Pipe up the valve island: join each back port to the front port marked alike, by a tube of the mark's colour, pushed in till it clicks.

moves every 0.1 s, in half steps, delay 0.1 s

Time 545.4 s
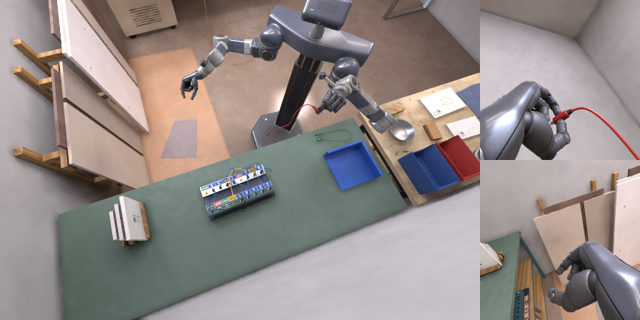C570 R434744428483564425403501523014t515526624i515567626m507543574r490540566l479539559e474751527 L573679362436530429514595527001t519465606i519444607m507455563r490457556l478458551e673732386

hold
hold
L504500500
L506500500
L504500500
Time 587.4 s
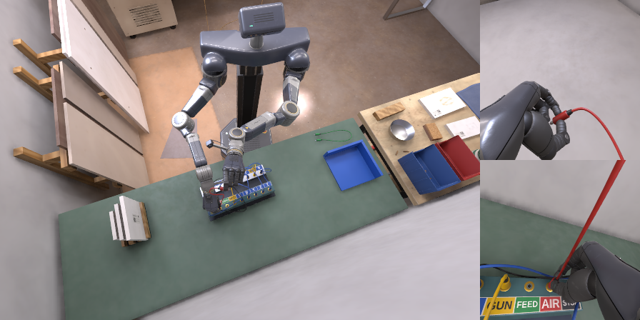C570 R475793292523597493497494400000t516539624i516558626m506543568r490541560l478540555e429751392 L489690290488530405496595530001t518465606i519444607m507455563r490457556l478458551e556723389

R495542505t499505499i501494498m500500501
R493544505t499508498i501490497m499500500r499500500
R493540503m500500499r500500499l500500499
R494530501m500500498
R496512499i502490497r500500499
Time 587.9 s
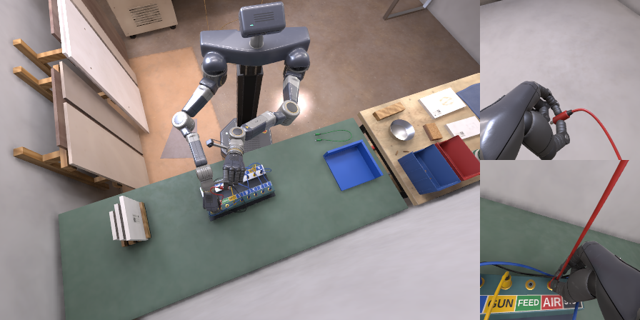C570 R475794292523597492497493400000t516540624i516558626m506544569r490541561l479540555e429752392 L489690290488530405496595530001t518465606i519444607m507455563r490457556l478458551e556723389

R498500500r500500499l500500499e501488496
R500492502m500500499r500501498
R500492502t500507498i501492498m500500498l500501499
Rt500505498i501494498m500500499
Rr500500501
